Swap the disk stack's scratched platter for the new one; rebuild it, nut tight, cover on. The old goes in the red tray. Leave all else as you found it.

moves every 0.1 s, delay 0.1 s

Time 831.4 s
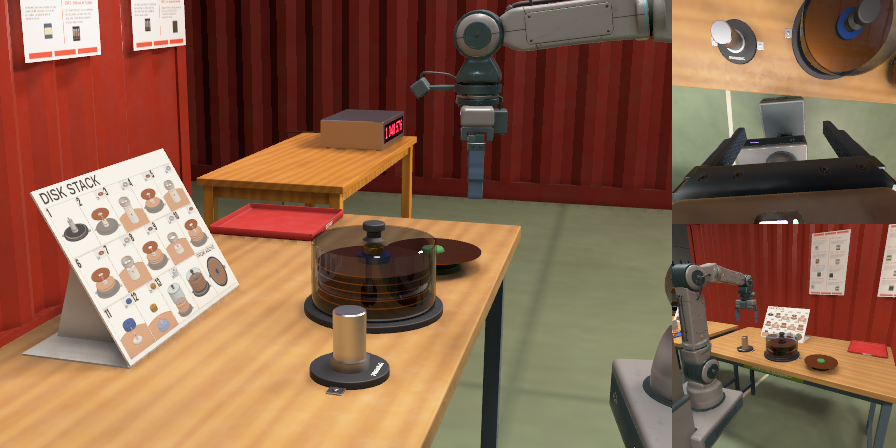C514 R553570596500600500513500599110e639509574

hold
R500498500
R500493500e500493500
R500486500e500485500
R500479500e500479500
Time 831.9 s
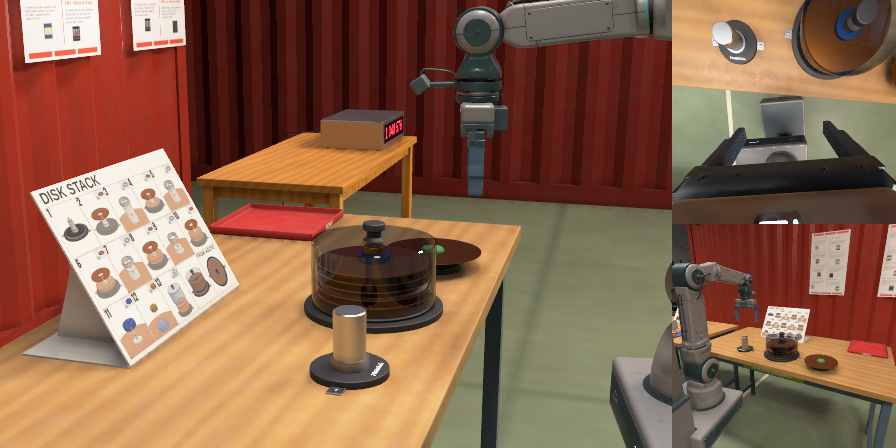C514 R553568596500600500513500599110e639509574

R500475500e500478500
R500473500e500478500
R500475500e500478500
R500478500e500478500
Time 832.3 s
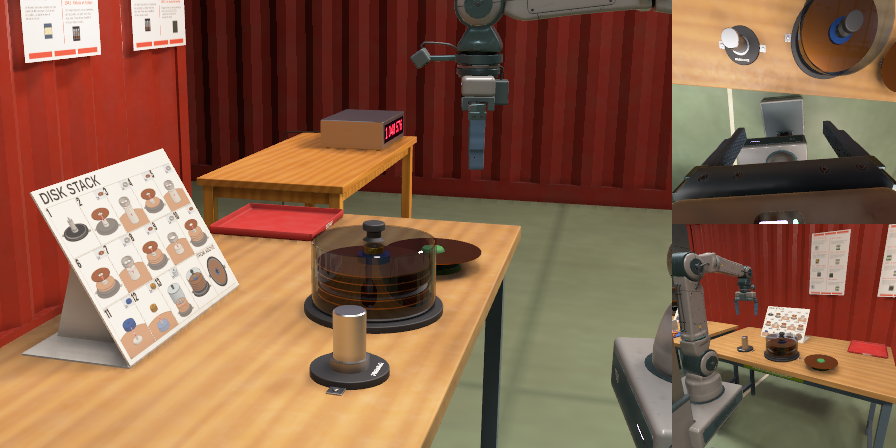C514 R553557596500600500513500599110e639500574

R500479500e500478500
R500479500e500478500
R500477500e500478500
R500478500e500478500
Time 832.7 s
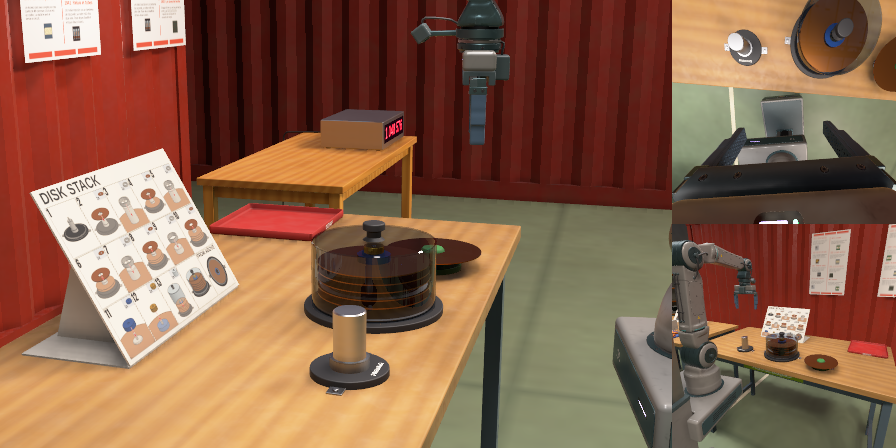C514 R553549596500600500513500599110e639491574

R500479500e500478500
R500479500e500478500
R500478500e500478500
R500481500e500478500
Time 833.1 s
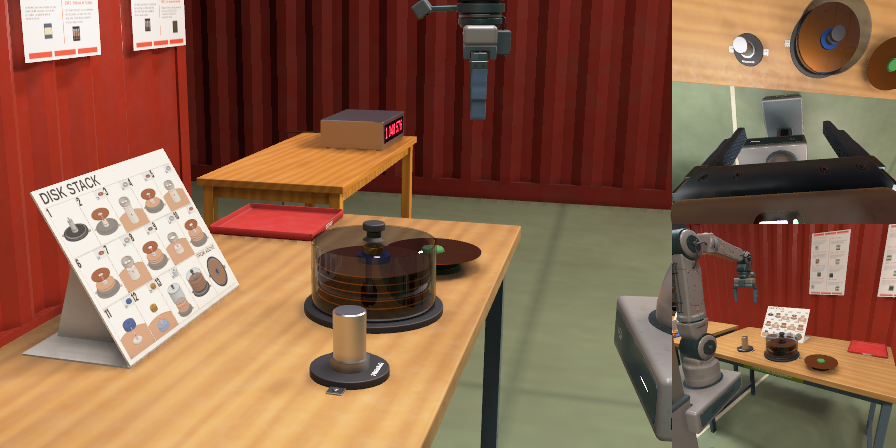C514 R553540596500600500513500599110e639482574

R500486500e500480500
hold
hold
hold
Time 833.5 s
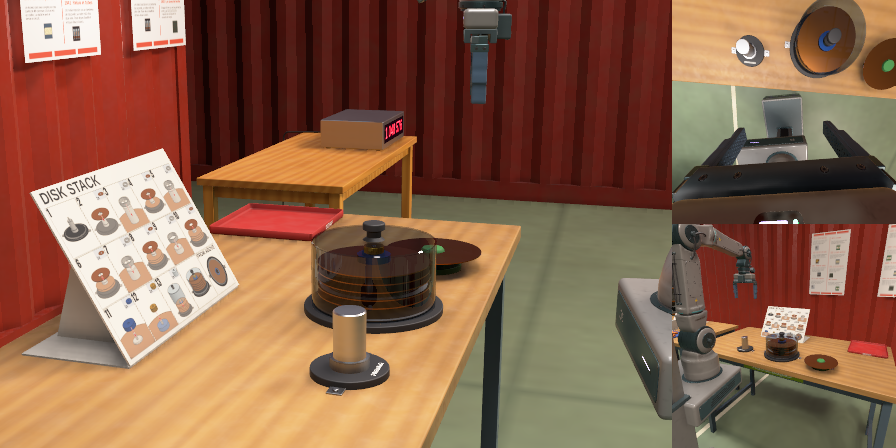C514 R553535596500600500513500599110e639474574

hold
hold
R492507509500502502466
R483516519501504503500
R474526529501506505500
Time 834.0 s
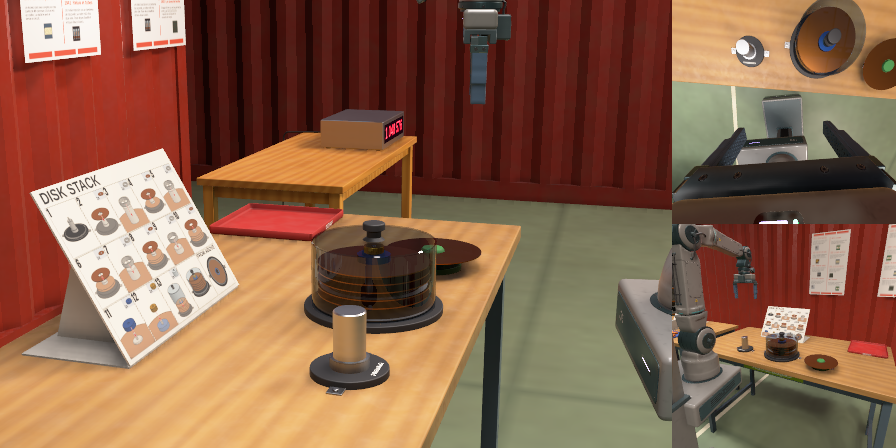C514 R552536597499600500514500599108e638475574

R469532534502507506500
R469537535502508506500
R469539534502508506500
R470541534502507507500
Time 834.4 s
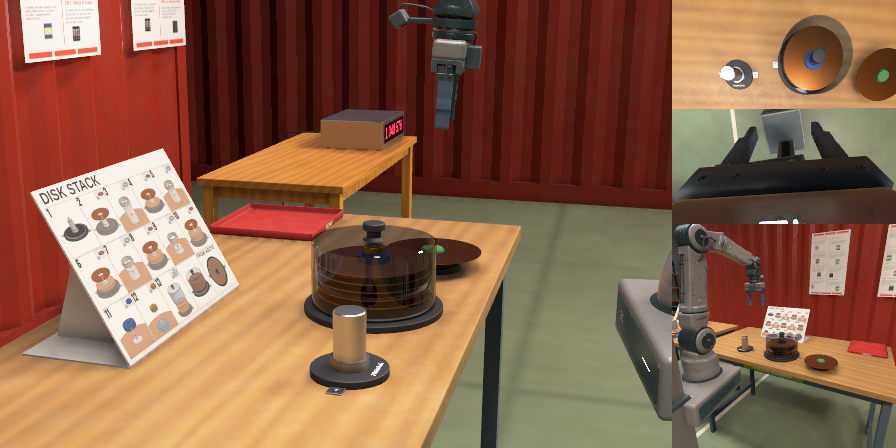C514 R541548610492600503524499597076e627475578

R471542533502507507500
R472544532502507506500
R472545531502507506500
R474546530502506506500
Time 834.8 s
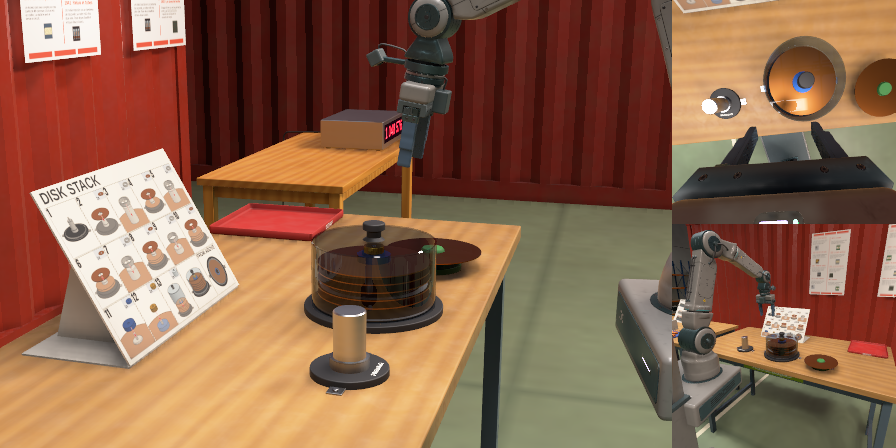C514 R529565623484599506534499594076e613479583

R476544528502506506500
R479539523502505505500
R483531518501504503500
R491517510501502502500
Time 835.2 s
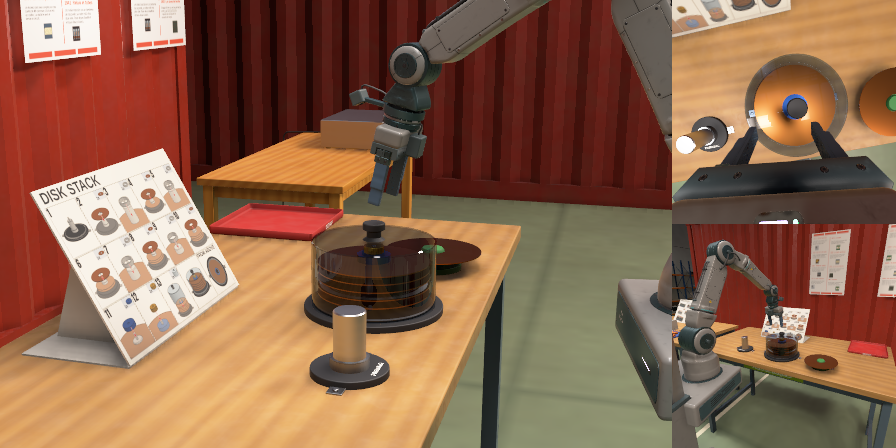C514 R519583635478597510541500591076e599485590

R497506504
hold
hold
R500506507500502500500
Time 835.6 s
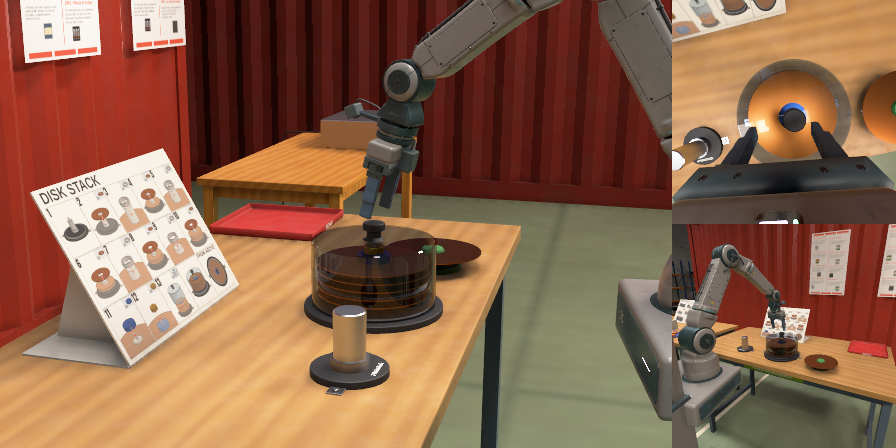C514 R517588637477597511543500590076e596487592

R501512513500503500500
R500518513
R498521510500501500482
R496521505
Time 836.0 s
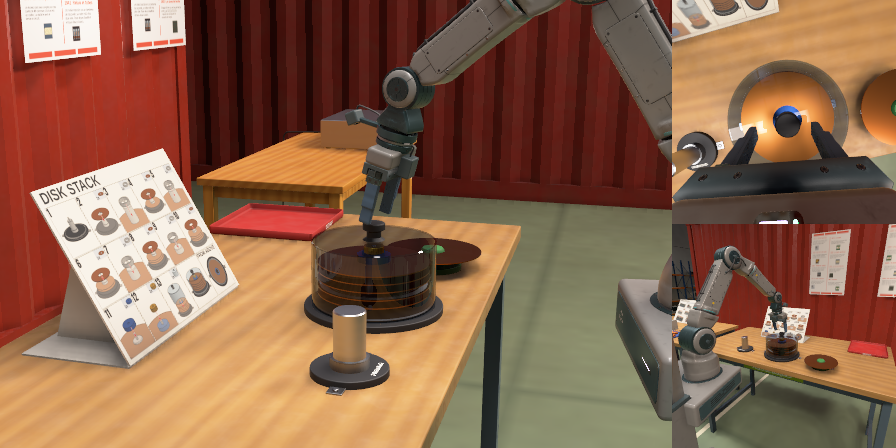C514 R517592641477597512545500589076e593489594

R495520503
R497512501
hold
hold
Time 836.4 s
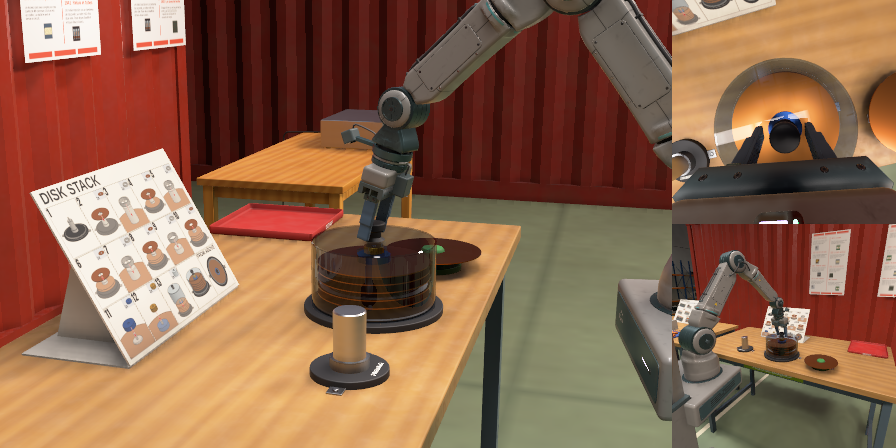C514 R515600643477597512546500589058e589492596

R500500500500500501460
R500500501500500500460
R500500501500500500460
R500500500500500500490
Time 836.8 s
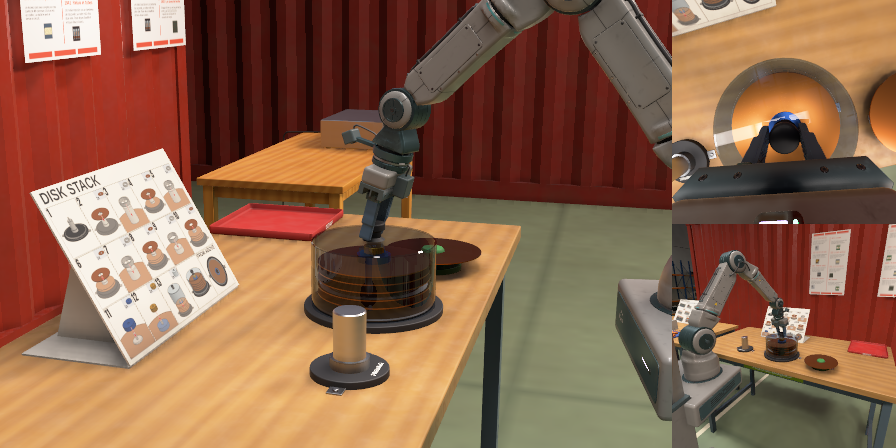C514 R516600643477597512546500589039e589492596

R500499500500500500490
R500499500500500500490
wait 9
R500487500
R501474500
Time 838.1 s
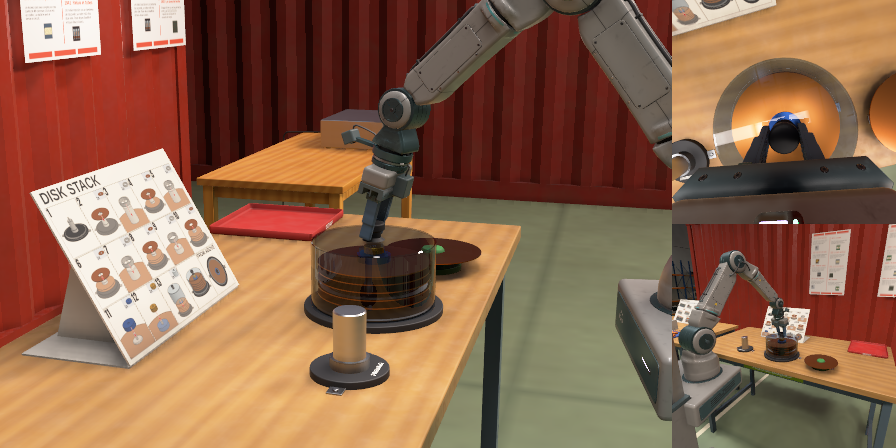C514 R516600643477597512546500589039e589492596

R500460500
R500452500
R499446498
R498446495
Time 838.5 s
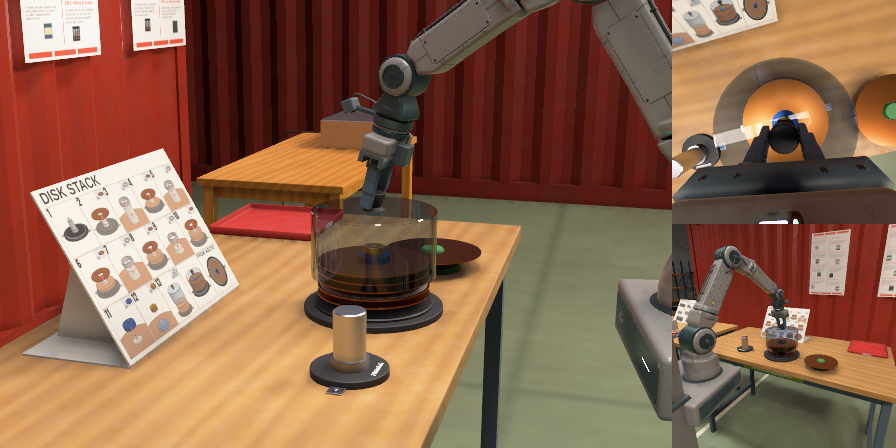C514 R515583643477597512545500589039e594488594

R493455486500497501500
R487468475500495500500
R480483461500493500500
R475492452500491500500
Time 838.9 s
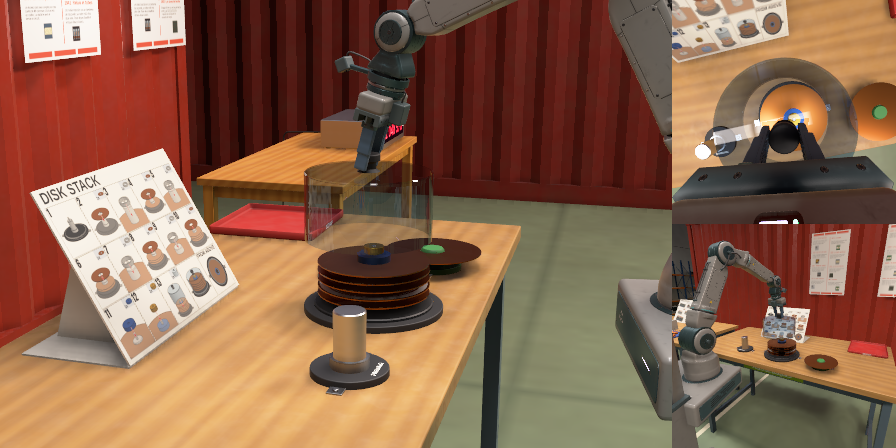C514 R512567636477597511542500591039e600484589

R473497447500489501500
R473498447500489501500
R475499446500490500500
R476499446500490500500
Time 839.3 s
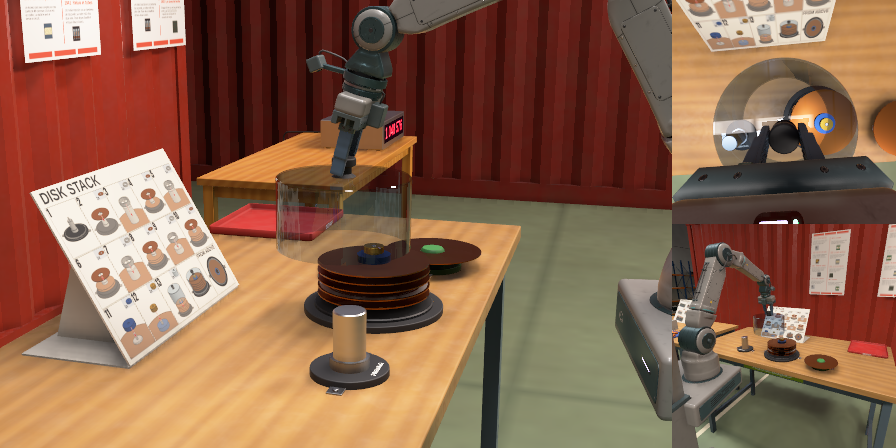C514 R501566614475596507528500596039e597485584

R477498445500489500500
R479498444500489501500
R483498443500490501500
R486498442500490500500
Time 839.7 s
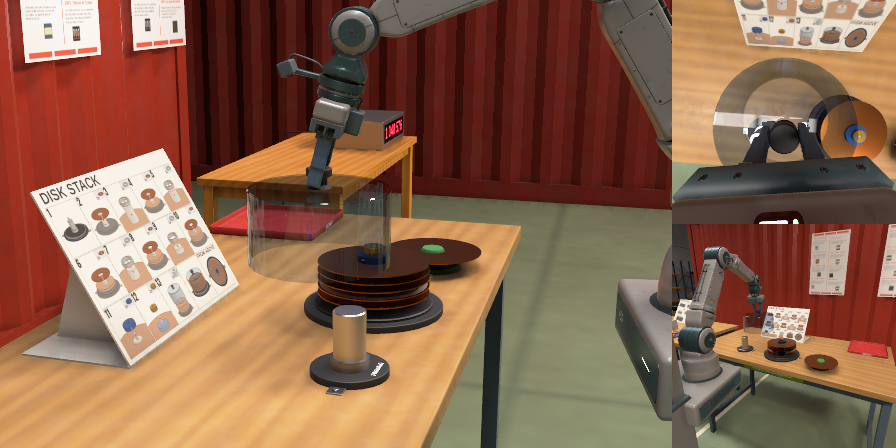C514 R491566592474596504513499599039e592487579

R489498442499489500500
R490498442499489500500
R494499442500490500500
R497498441500490500500
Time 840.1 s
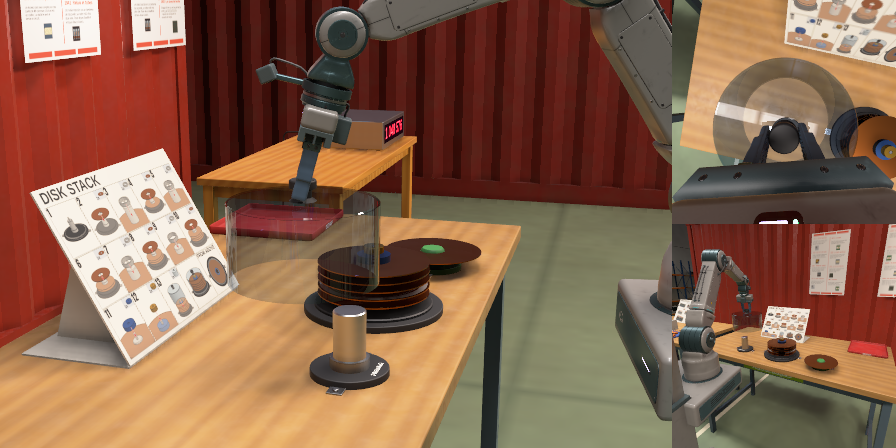C514 R486566568474597500498500600039e588489573

R499498440500490501500
R501498441500490501500
R502499441500490500500
R503498441499490500500
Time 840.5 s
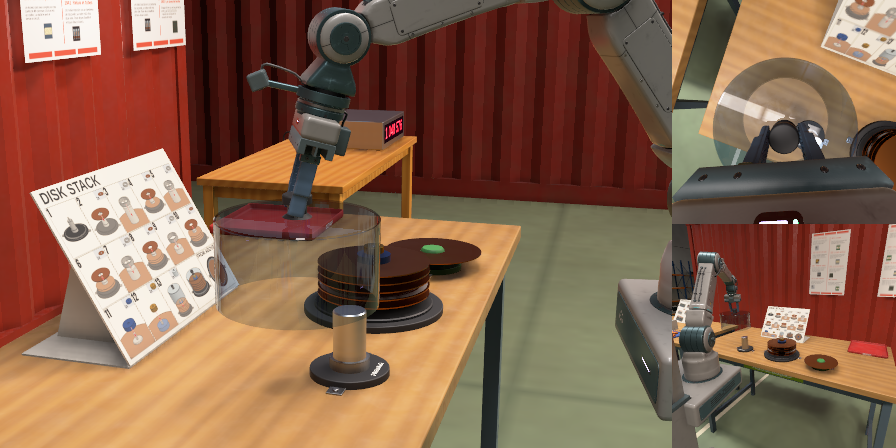C514 R485566543474596497484499599039e585491565

R503499441499490500500
R504500444500490500500
R503508453500492500500
R502518465500494500500
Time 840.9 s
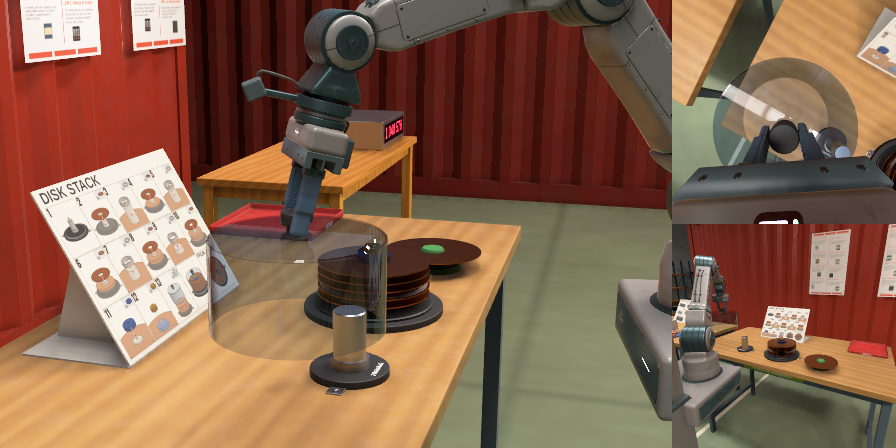C514 R486567520475597493470500595039e582495557

R501532481
R501542492
R501549499
R501549501
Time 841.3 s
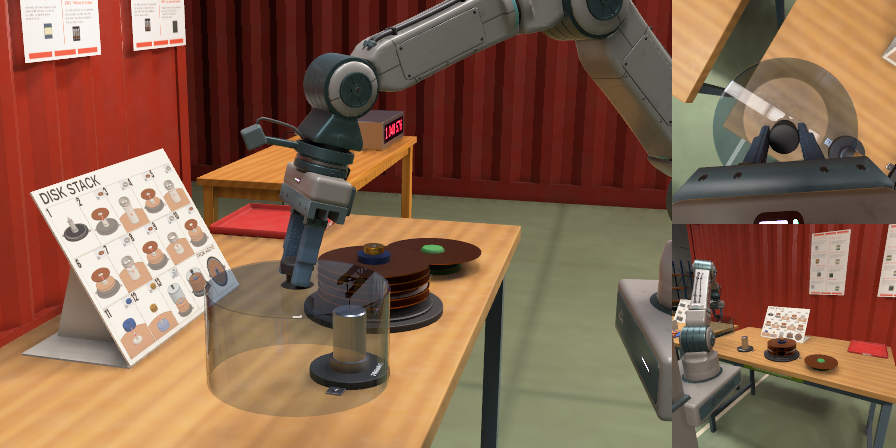C514 R486582512475596492467500594039e578499552

R501543501500499500500
R501535501
R501525501
R501517501
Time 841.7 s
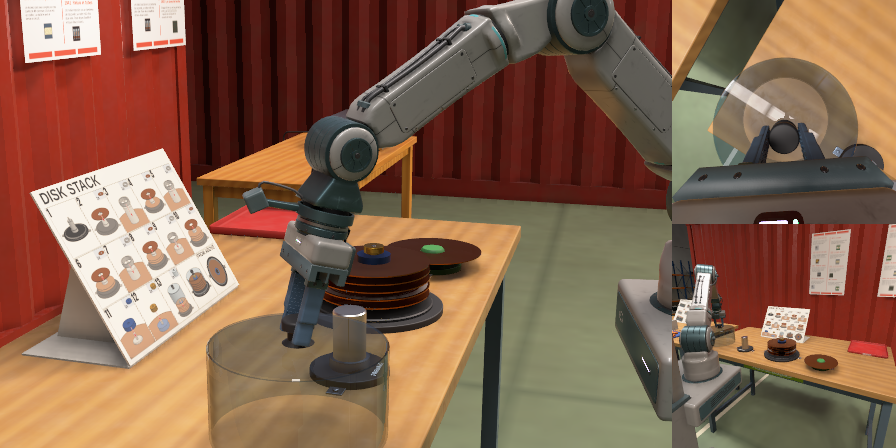C514 R486599512475596491466500594039e574504551

R501508500
R500503500500500500521
hold
hold
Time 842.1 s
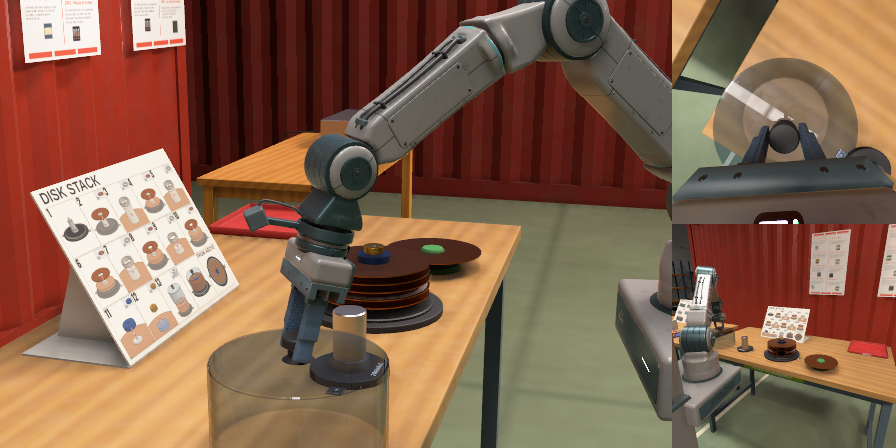C514 R486603512475596491466500594056e572506550

R501500500
R501500500
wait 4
R500501500
hold
hold
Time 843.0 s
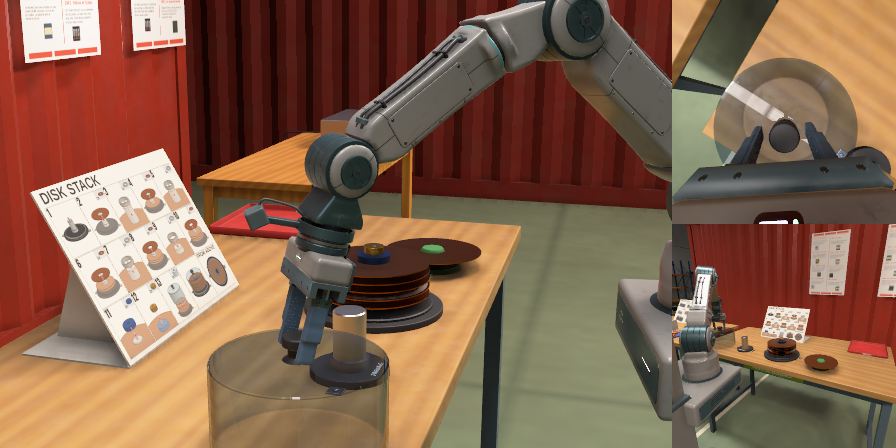C514 R486603512475596491466500594060e572506550

hold
R504486502
R507473504500501500500
R507466510499505500500
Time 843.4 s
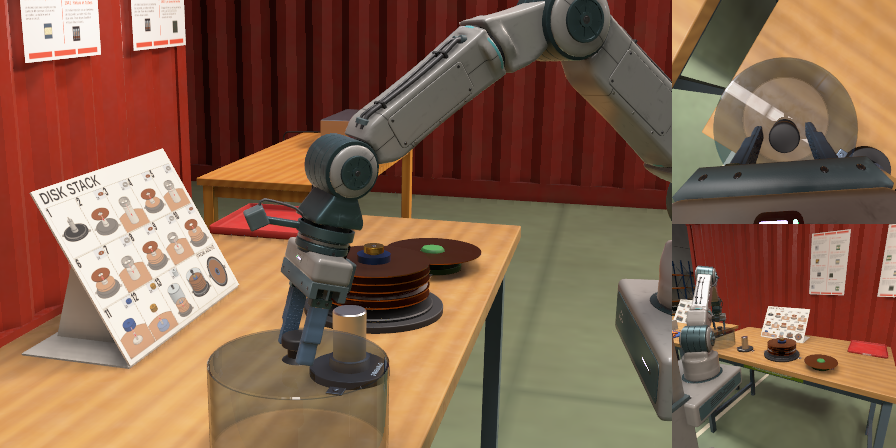C514 R487601512475597492466500594060e573505550

R506470518499510500500
R501478533498520499500
R498484546497528498492
R496488556495534498500
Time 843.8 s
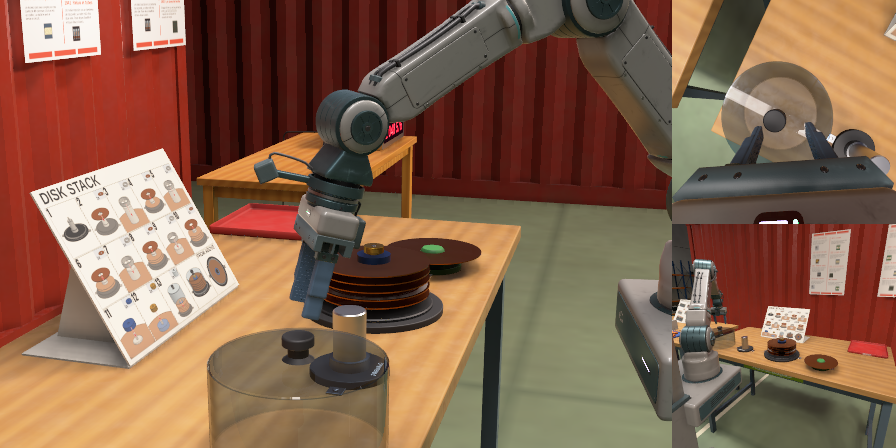C514 R489589519474596494480501598060e579498553

R496489559495537498500
R496488559495538499500
R497489559496538498500
R499492558496538498500
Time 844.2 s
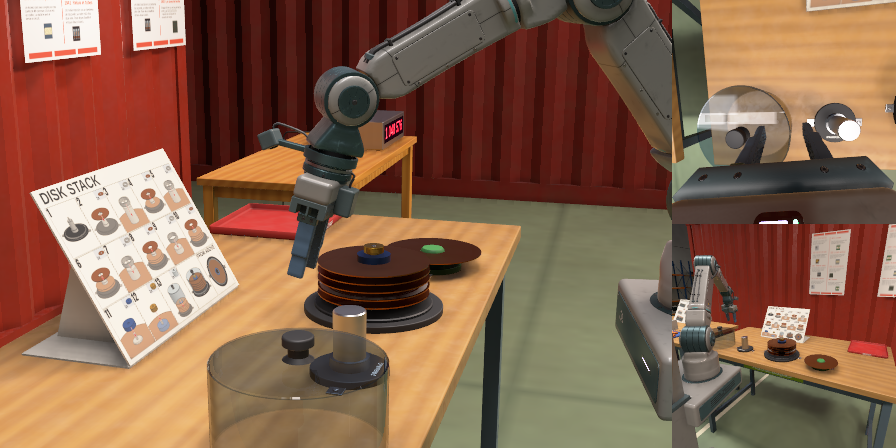C514 R488584543475597500531508595052e583494559

R501494557495538498500
R505497557495537499500
R507499556496537498500
R510502555496538498500
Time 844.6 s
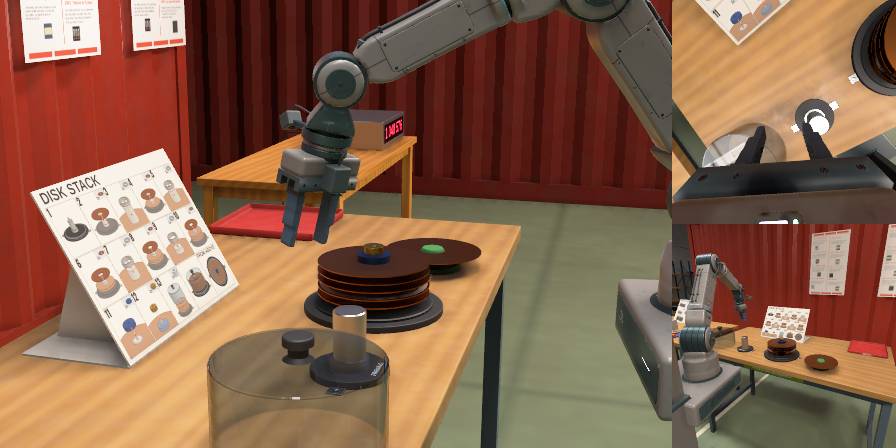C514 R489582567478598505575513565052e584493563

R512504554496538498500
R515506553495538498500
R516507553495537498500
R516509552496537499500
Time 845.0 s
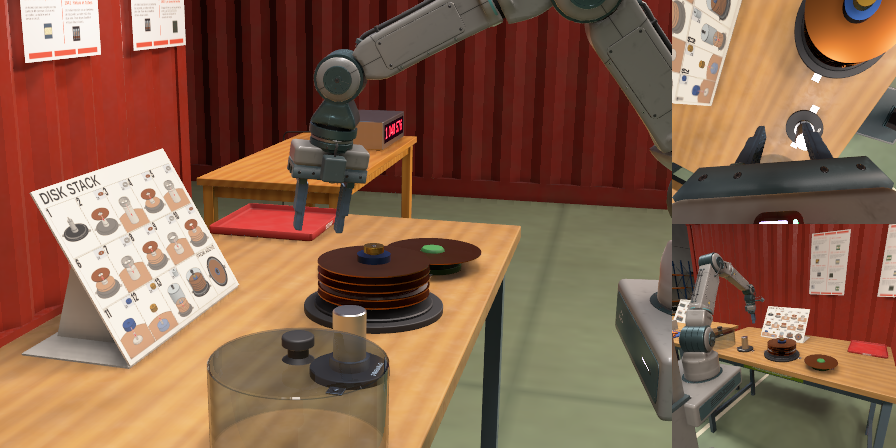C514 R494583589485599509598513516052e583493567

R518511551496538499500
R520512551496538498500
R521513551495538498500
R521514550495537498500
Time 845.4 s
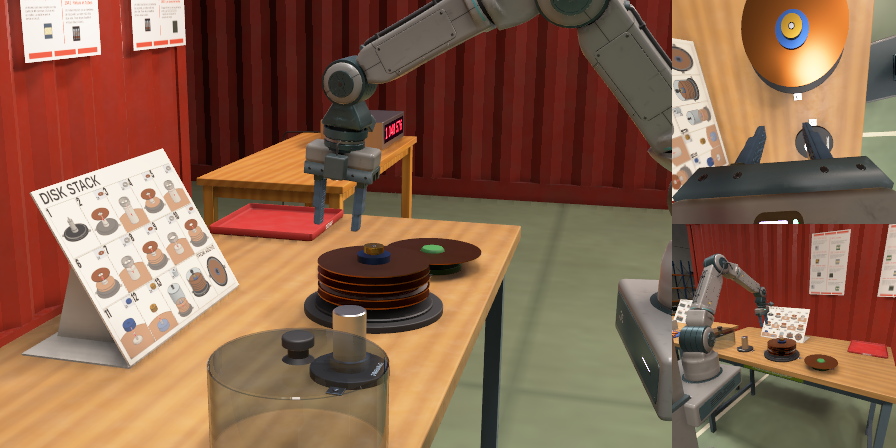C514 R501587610492599508592511462052e580495571

R522515549495537498500
R522515548496536498500
R521515545496535499500
R519513537497529499500
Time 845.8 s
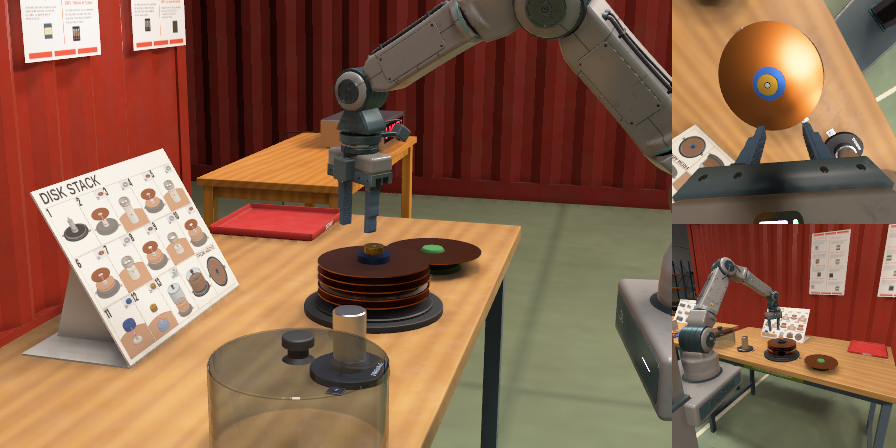C514 R510593630498600504560504420052e575499579

R515509529498522499500
R508505516499512499500
hold
hold
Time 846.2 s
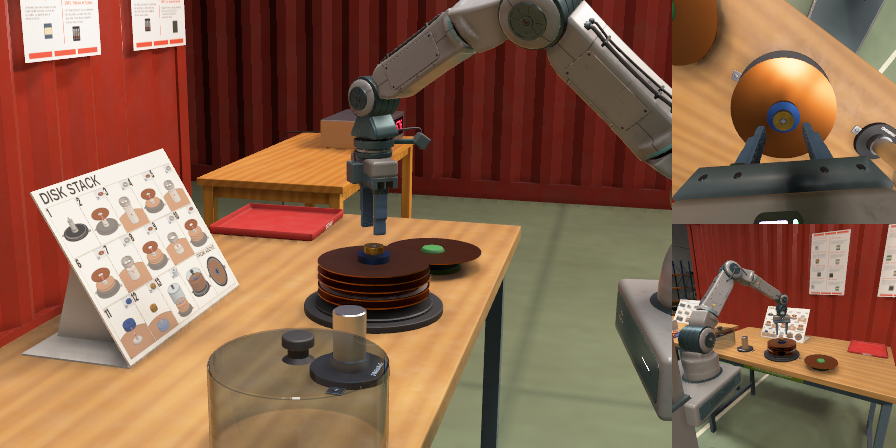C514 R517598642500600500531500405052e573502584

R500500499500500500500
R500502500500500500494
R500511500
R500521499
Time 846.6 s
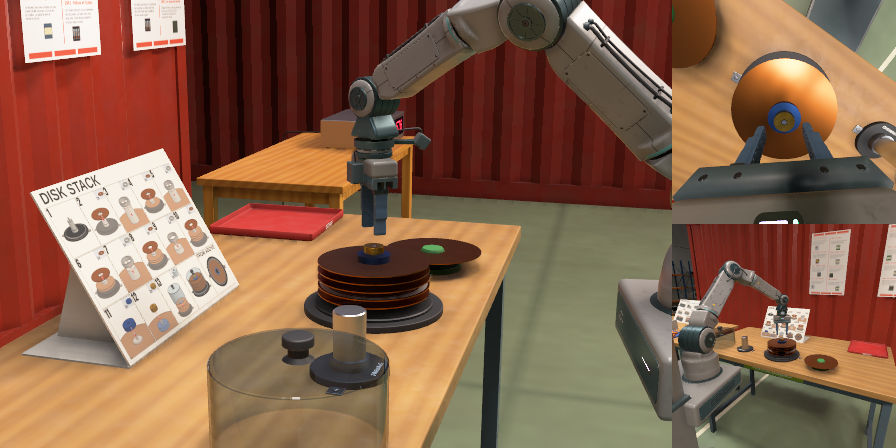C514 R517598642500600500530500405047e572502584

R500525499
R500521499
R500512500
hold
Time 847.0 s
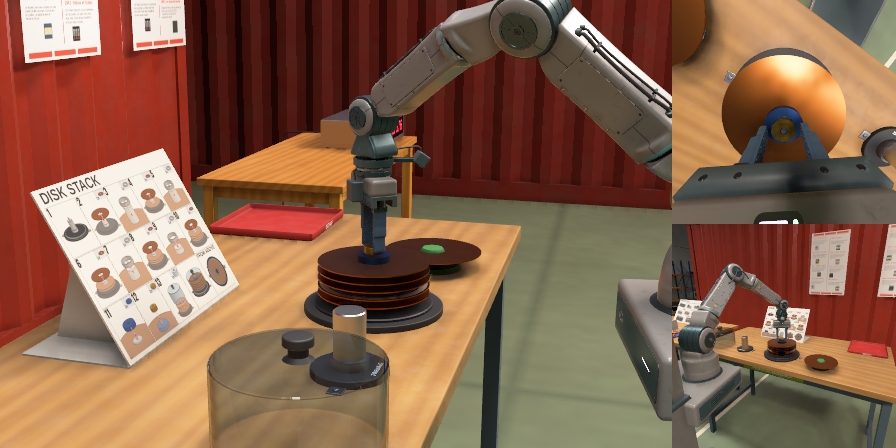C514 R516606642500600500531500405046e569505585

hold
R500499500500500501460
R500500500500500500460
R500500500500500500460
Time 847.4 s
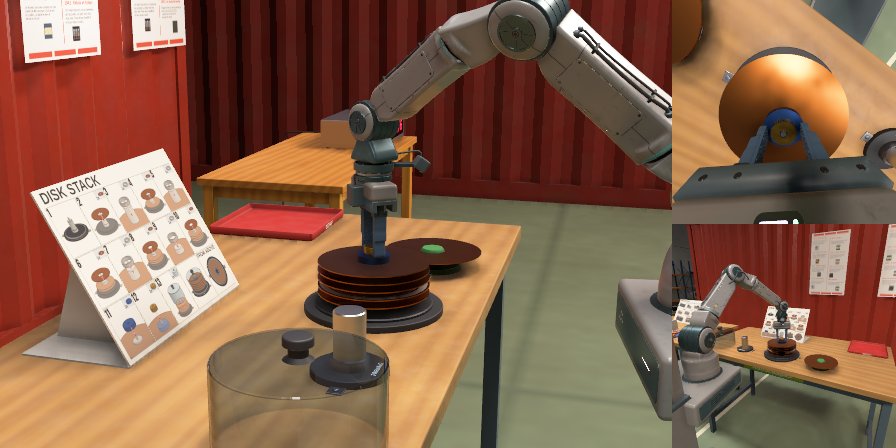C514 R516608642500600500531500405044e569506585

R501500500500500500490
R501500500500500500490
R501500500500500500490
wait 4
R501500500500484500500
R501500500500467500500
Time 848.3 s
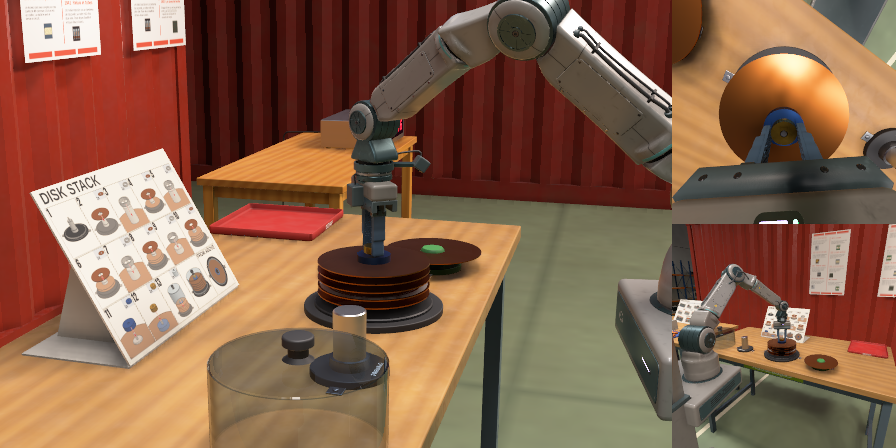C514 R516608642500600500531500405035e569506586

R501500500500452500500
R500500500500443500500
R500500500500439500500
R500500500500438500500
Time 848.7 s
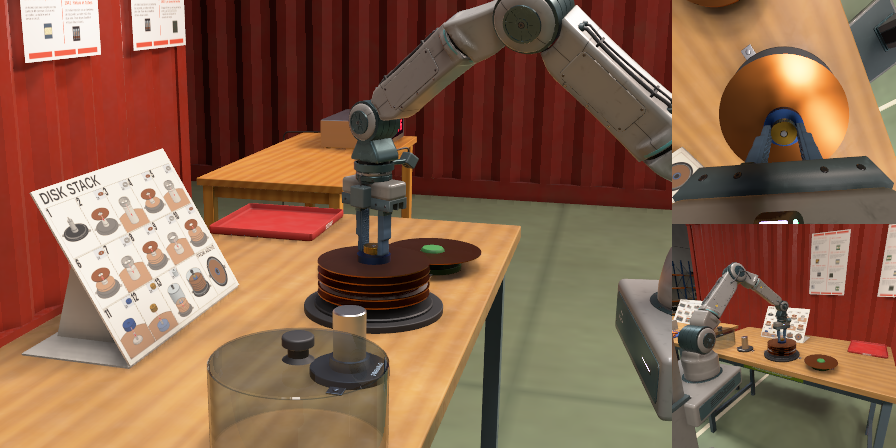C514 R517608642500600500580501439035e572504590

R500500500500438500500
R500500500500438500500
R499500500500438500500
R499500500500438500500
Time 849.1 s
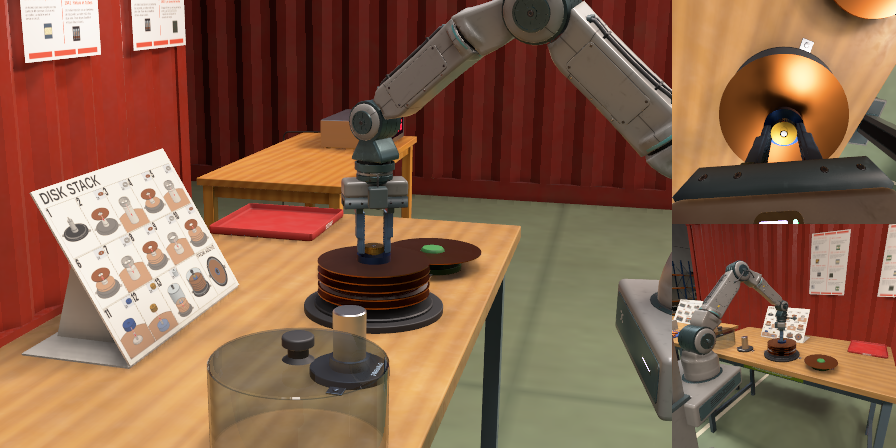C514 R517607642500600500597500522035e577501597

R499500500500438500500
R499500500500438500500
R499500500500438500500
R498501500500438500500
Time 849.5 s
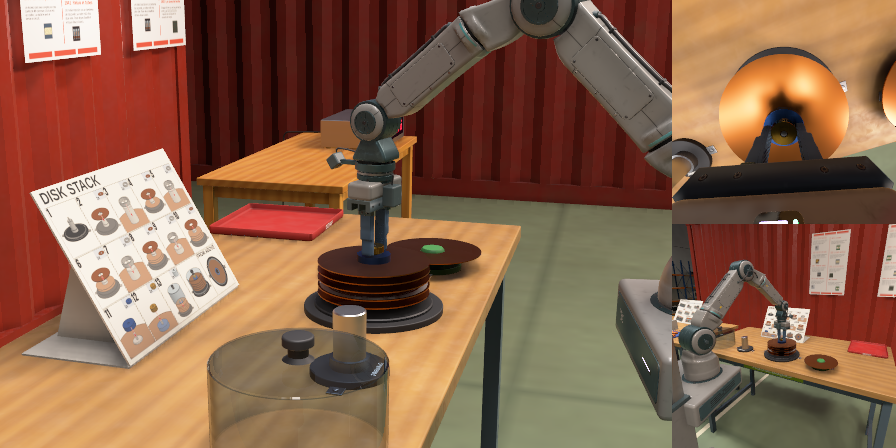C514 R517607642500600500545500589035e580501604

R498501499500438500500
R498501499500438500500
R498501499500438500500
R498501498500438500500
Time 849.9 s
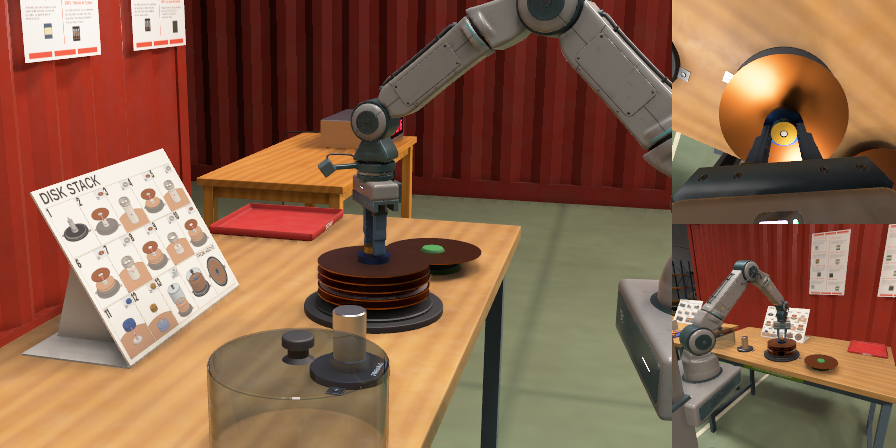C514 R517607642500600500460500592035e584501611

R498501498499438500500
R499501498499438500500
R499501498499438500500
R499501498499438500500
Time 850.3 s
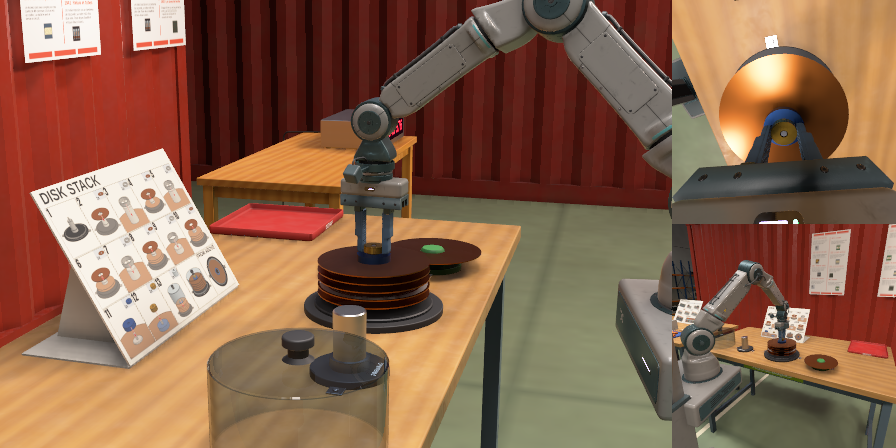C514 R517607643500600501404500528035e588502618

R499501497499438500500
R499501497499439500500
R500501497499446500500
R500501497499457500500
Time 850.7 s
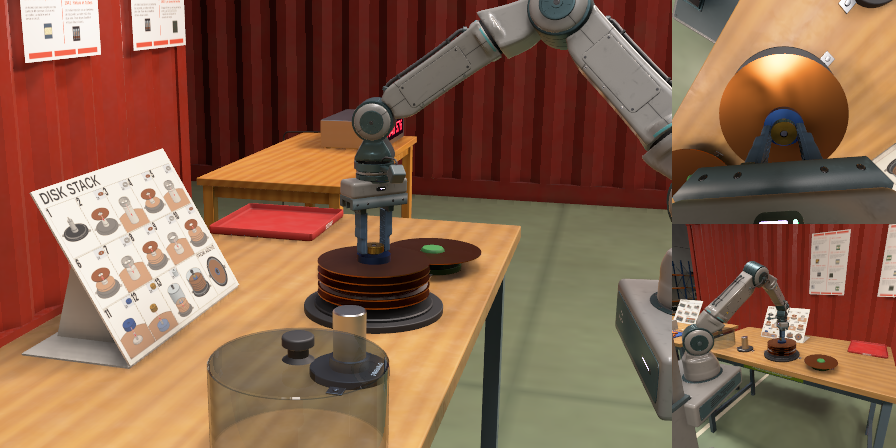C514 R517607643500600501417500444035e591505625

R500501498499475500500
R500501498499490500500
hold
hold
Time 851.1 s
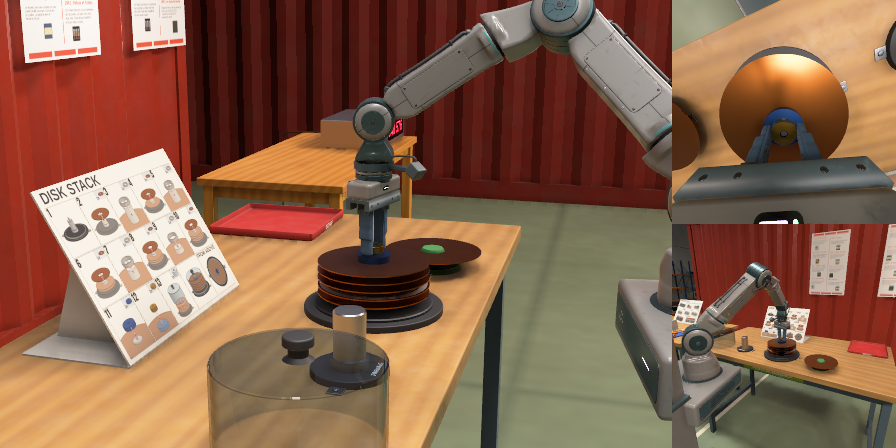C514 R517607643500600501446500416035e593506628

R500501498499500500510
R500501498499500500509
hold
hold
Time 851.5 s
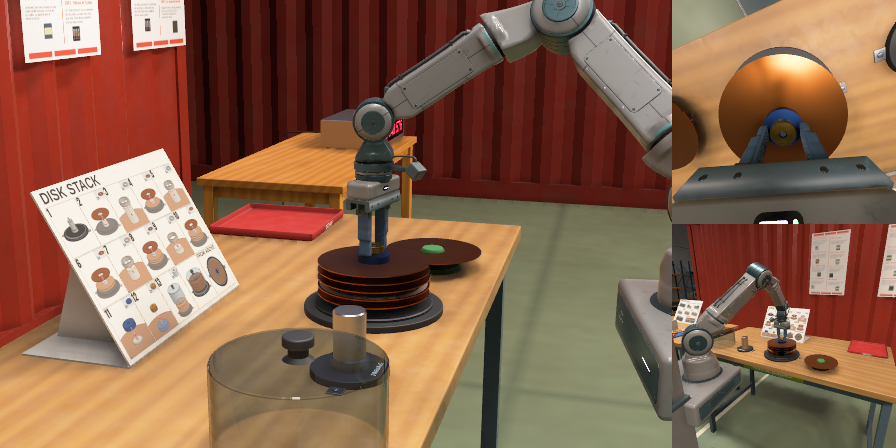C514 R517608642500600500447500415044e593507628

R500500500500503500500
R500500500500516500500
R501499500500532500500
R501499500500548500500
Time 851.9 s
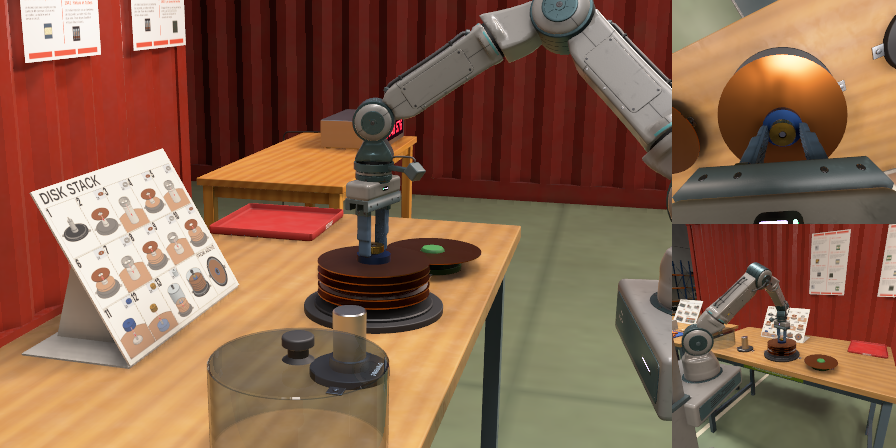C514 R517608642500600500440500420044e592506628

R500499500500557500500
R500500500500561499500
R500500501500562499500
R500500500500562500500
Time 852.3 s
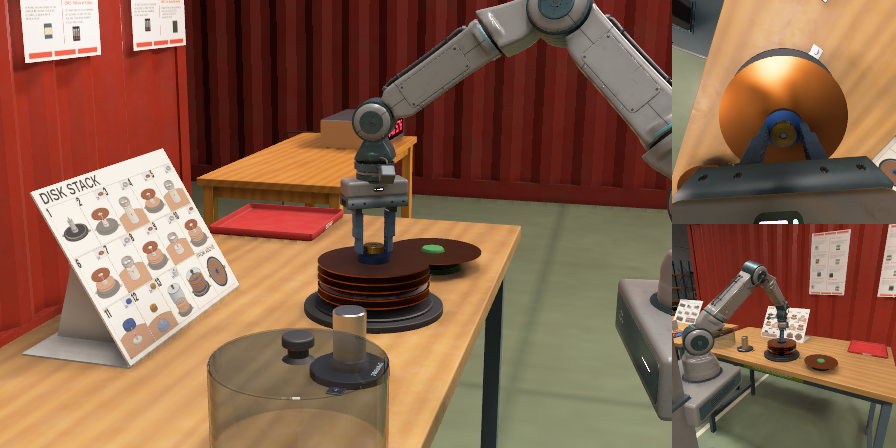C514 R517607642500600500401500483044e589503621

R500500500500562500500
R500500500500562500500
R500500500500562500500
R500500500500561499500
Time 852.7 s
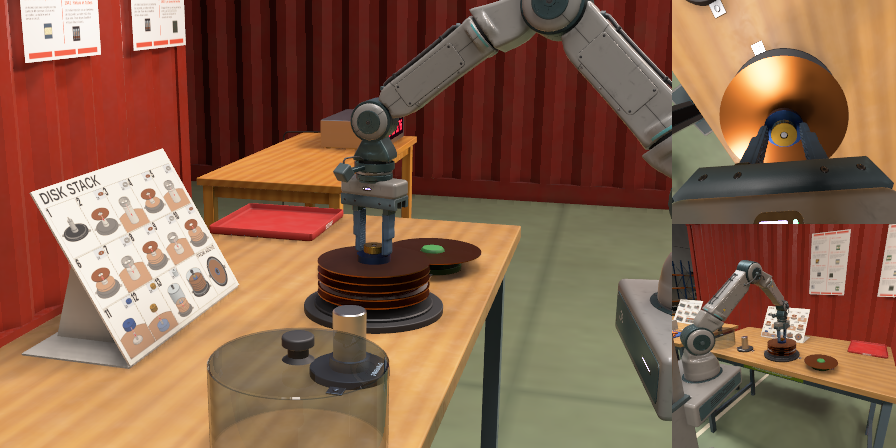C514 R517607642499600500424500565044e586502614

R500499500500561499500
R500500500500562500500
R500500500500562500500
R500500500500562500500
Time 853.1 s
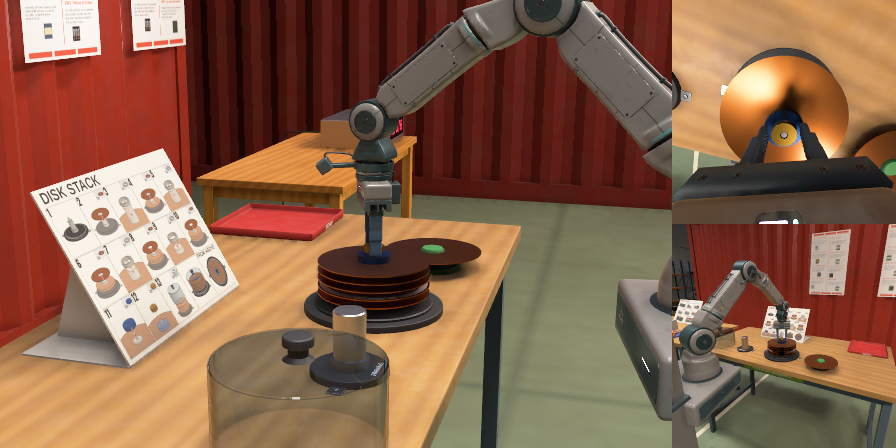C514 R517607642500600500501500600044e582501607

R500500500500562500500
R500500500500562500500
R501500500500562500500
R500500500500561500500
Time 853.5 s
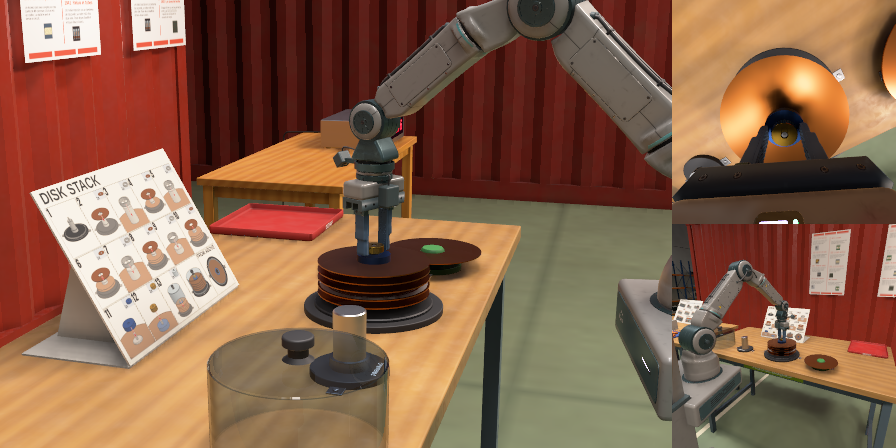C514 R517607642499600500578500562044e578501600

R500500500500561500500
R500500500500562500500
R500500500500562500500
R500500499499562500500
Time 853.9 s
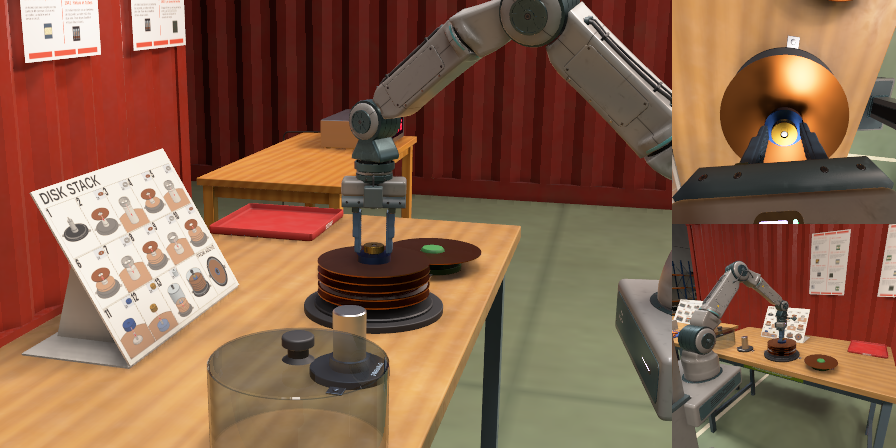C514 R517607642499600500598501480044e574502593

R500500500499560500500
R500500500500553500500
R500500500500543500460
R500500500500525500460
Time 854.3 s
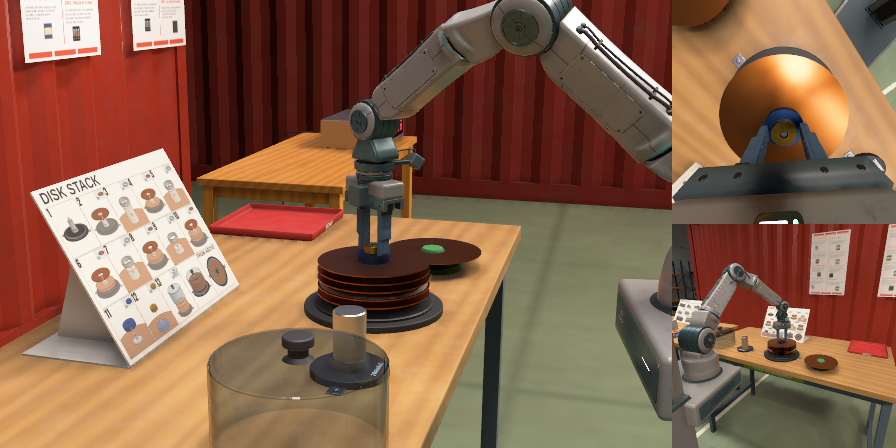C514 R517607642499600500551500414044e570505587

R501500500500510500464
hold
R501500500500497499500
R501500500500483499500
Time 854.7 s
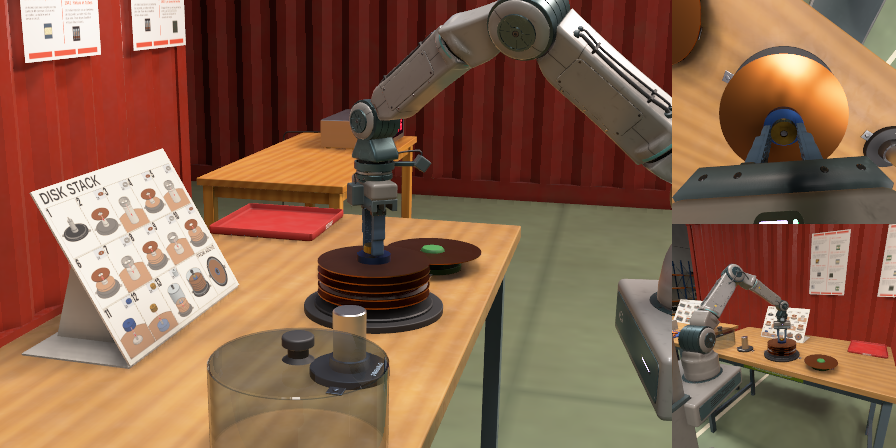C514 R516607642499600500530500405035e569506585

R501500500500467500500
R501500500500453500500
R501500500500443500500
R500500500500439500500
